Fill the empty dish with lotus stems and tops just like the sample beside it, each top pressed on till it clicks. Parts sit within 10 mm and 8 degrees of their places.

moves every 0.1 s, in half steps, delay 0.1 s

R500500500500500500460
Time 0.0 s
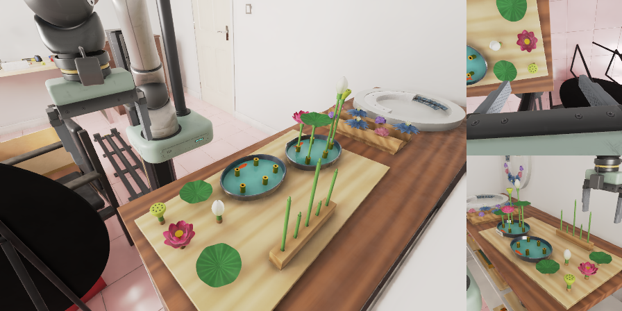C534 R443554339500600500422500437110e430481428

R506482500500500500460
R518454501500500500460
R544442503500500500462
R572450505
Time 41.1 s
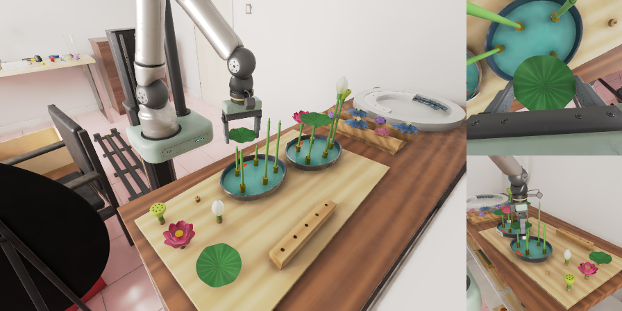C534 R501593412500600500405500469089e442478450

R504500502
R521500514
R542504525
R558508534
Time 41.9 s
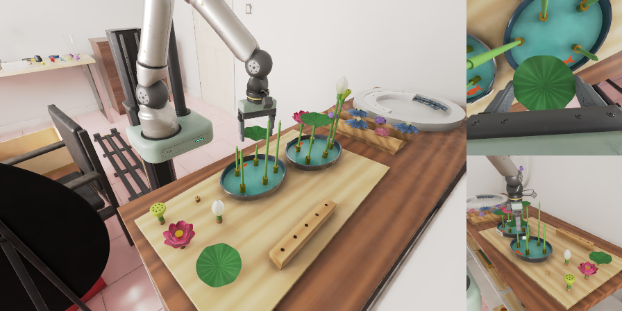C534 R514597420500600500405500469089e452481449

R500514500
R500508500
R500506500
R500506500
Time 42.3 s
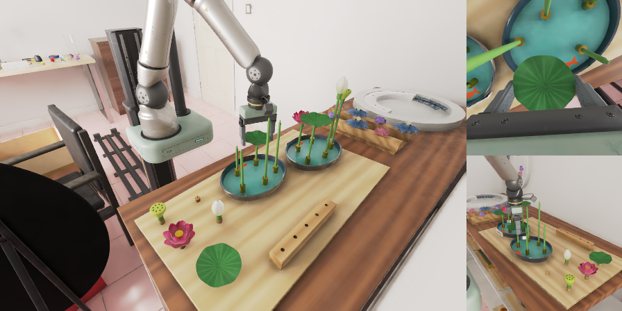C534 R515601420500600500405500469089e453481448

R500508500
R500510500
R498510500
hold
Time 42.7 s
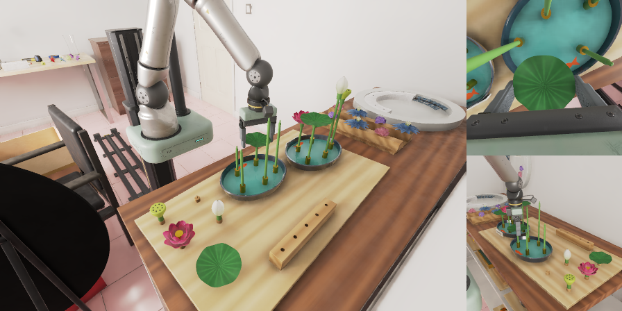C534 R515602420500600500405500469089e454482448

R500502500
hold
hold
R500498500500500500521
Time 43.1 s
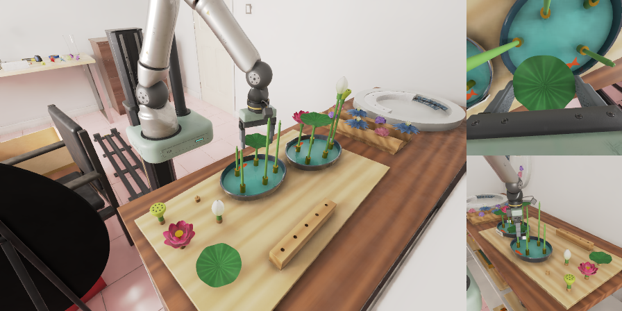C534 R514603420500600500405500469089e455482448

hold
R500500500
hold
R500496500
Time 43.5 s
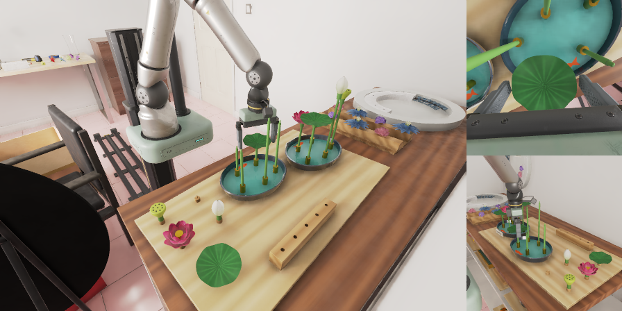C534 R514603420500600500405500469110e455482448

R500476500
R500458500
R500468500
R500488500
